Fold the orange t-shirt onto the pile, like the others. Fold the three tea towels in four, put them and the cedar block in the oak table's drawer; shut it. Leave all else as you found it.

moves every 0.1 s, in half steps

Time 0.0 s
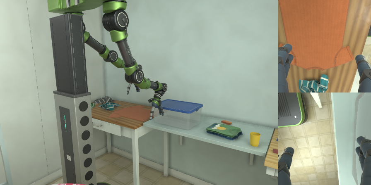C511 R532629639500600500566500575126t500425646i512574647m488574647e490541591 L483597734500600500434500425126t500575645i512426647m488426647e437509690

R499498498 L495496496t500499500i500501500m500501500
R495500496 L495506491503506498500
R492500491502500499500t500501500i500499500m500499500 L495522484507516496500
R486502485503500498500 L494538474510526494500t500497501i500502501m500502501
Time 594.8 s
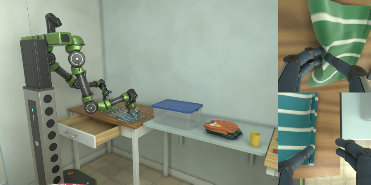C511 R489641678536590524582482446045t500468645i512530647m488531647e402603629 L406639799507600493569491428001t500507641i512489645m488490645e339575747

L512436477512498512500
L512432477513498513500
L509448480511498510500
hold
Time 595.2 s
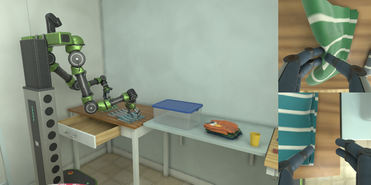C511 R489641678536590524582482446045t500468645i512530647m488531647e402603629 L408630796500600500570500428001t500507641i512489645m488490645e340578743

hold
R498498501
hold
hold
hold
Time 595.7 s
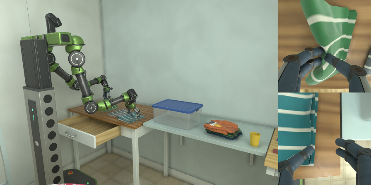C511 R489641679536590524582482446045t500468645i512530647m488531647e403603629 L408629796499600500570501429001t500507641i512489645m488490645e340578742

L497496499
hold
hold
L498498501
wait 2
L497498499
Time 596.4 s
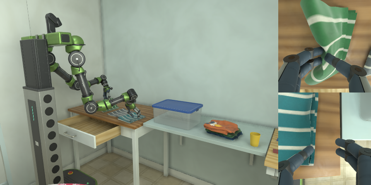C511 R489641679536590524582482446045t500468645i512530647m488531647e403603629 L408629796499600500570501429001t500507641i512489645m488490645e340578742

hold
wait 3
L502484492
L508470486502498499500
L511460479
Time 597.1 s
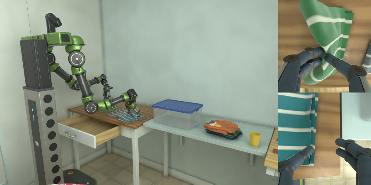C511 R489641679536590524582482446045t500468645i512530647m488531647e402603629 L409627795500600501570501429001t500507641i512489645m488490645e341578742

L510456478501496497500
L509458476
L508460474501496497500
L507462473502496499500
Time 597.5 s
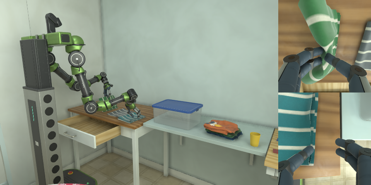C511 R489641679536590524582482446045t500468645i512530647m488531647e402603629 L411621792501600501572500430001t500507641i512489645m488490645e341579740

L504464472503496498500
L501466471503496498500
L498468469502496496500
L496470465502496496500
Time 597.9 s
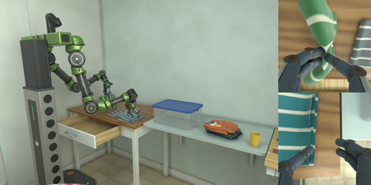C511 R489641679536590524582482446045t500468645i512530647m488531647e403603629 L411615787502600503573501432001t500507641i512489645m488490645e340582737

L494472466
L495480475502498499500
hold
L498494497
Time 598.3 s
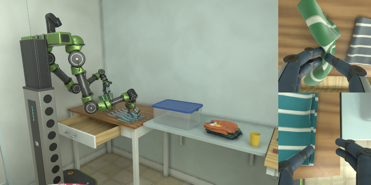C511 R489641678536590524582482446045t500468645i512530647m488531647e403603629 L411612783503600504574501433001t500507641i512489645m488490645e339584734

hold
hold
hold
hold
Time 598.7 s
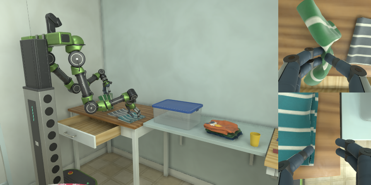C511 R489641679536590524582482446045t500468645i512530647m488531647e403603629 L411612783503600504574501433001t500507641i512489645m488490645e339584734

hold
hold
hold
hold
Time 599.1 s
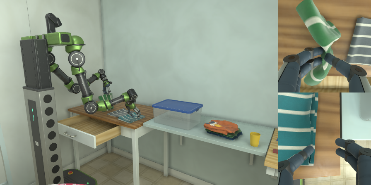C511 R489641679536590524582482446045t500468645i512530647m488531647e403603629 L411612783503600504574501433001t500507641i512489645m488490645e339584734

hold
hold
R497496499 L497496499
R497484499e504486502 L497486499e501486502
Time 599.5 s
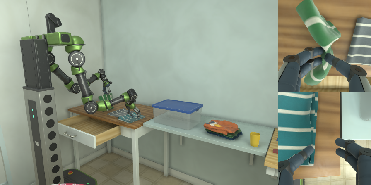C511 R489640679536590524582482446045t500468645i512530647m488531647e403603629 L411612783503600504574501433001t500507641i512489645m488490645e339584734

R497468499e504468502 L499468498e501468502
R499448498e505452501 L499448498e501452502
R499434498e507444503 L498434497e502442503
R499434498e505444501 L496434498e502442503
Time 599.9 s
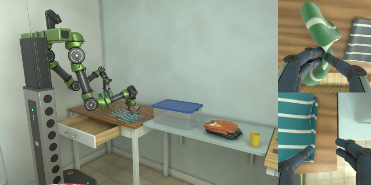C511 R489632678536590524582482446045t500468645i512530647m488531647e403597629 L411603783503600504574501433001t500507641i512489645m488490645e339578734

R497440499e504444502 L497438499e502442503
R497444499e504444502 L497442499e501444502
R497446499e503444501 L497446499e501444502
R497454499e501444502 L497454499e500446500
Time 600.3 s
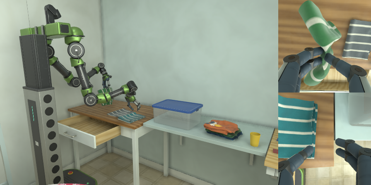C511 R489623679535590524582482446045t500468645i512530647m488531647e403588629 L411594783503600504574501433001t500507641i512489645m488490645e340569734

R497470499e501460502 Le499460498
L497486499
hold
hold
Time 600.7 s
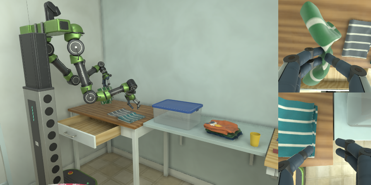C511 R489621678535590524582482446045t500468645i512530647m488531647e402583629 L411592783503600504574501433001t500507641i512489645m488490645e339564734

hold
L490500483
L482504466
L476506449500498500500
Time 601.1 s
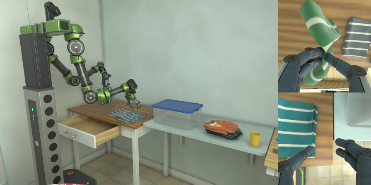C511 R489621679536590524582482446045t500468645i512530647m488531647e402583629 L410592780503600504574501433001t500507641i512489645m488490645e338565732

L474508441
L473508435
L472508433
L471510431500498500500
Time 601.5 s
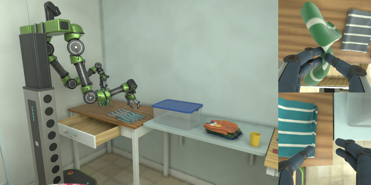C511 R489621678536590524582482446045t500468645i512530647m488531647e402583629 L406594770503600505575501434001t500507641i512489645m488490645e334571725

L470510427
L469510421
L469510416498498501500
L466510408
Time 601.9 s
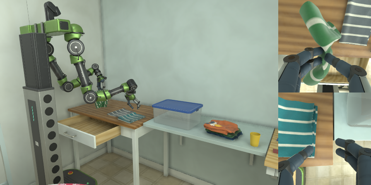C511 R489621679536590524582482446045t500468645i512530647m488531647e403583629 L401596757503600504576501434001t500507641i512489645m488490645e327577717

L466512404498496501500
L466512397
L466512392
L467514390497498499500
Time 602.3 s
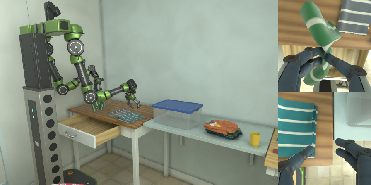C511 R489621678536590524582482446045t500468645i512530647m488531647e403583629 L396598740502600504577501436001t500507641i512489645m488490645e319581707

L468516388
L469516390498498501500
L473518393498498501500
L474522394
